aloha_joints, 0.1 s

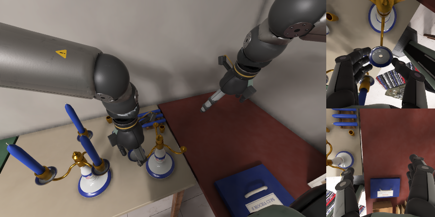R joints 168 62 -139 133 -83 19 -125, 433 -360 310, 33 -10 -94, 6 -99 13, 126, tips 0 -75 145, 23 74 147, 0 74 147, -23 74 147. L joints 134 6 -114 116 -54 31 -139, 399 -26 206, 1 0 -100, -94 -35 -1, 51, tips 0 35 145, 23 -30 147, 0 -33 147, -23 -27 146. Torso joints 685. Base. Camera 133 -31 620, 71 -25 -66, -34 -94 0
[2.332, 0.098, -1.984, 2.019, -0.948, 0.538, -2.426, 0.40, 0.000, 0.035, 0.145, 0.023, -0.030, 0.147, 0.000, -0.033, 0.147, -0.023, -0.027, 0.146, 2.939, 1.079, -2.422, 2.318, -1.456, 0.331, -2.188, 1.00, 0.000, -0.075, 0.145, 0.023, 0.074, 0.147, 0.000, 0.074, 0.147, -0.023, 0.074, 0.147, 0.685, 0.000, 0.000, 0.000]

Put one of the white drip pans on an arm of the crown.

[2.322, 0.089, -1.983, 2.004, -0.944, 0.536, -2.427, 0.29, 0.000, 0.027, 0.144, 0.023, -0.026, 0.146, 0.000, -0.026, 0.146, -0.023, -0.027, 0.146, 2.939, 1.078, -2.421, 2.319, -1.456, 0.332, -2.186, 1.00, 0.000, -0.075, 0.145, 0.023, 0.074, 0.147, 0.000, 0.074, 0.147, -0.023, 0.074, 0.147, 0.685, 0.000, 0.000, 0.000]
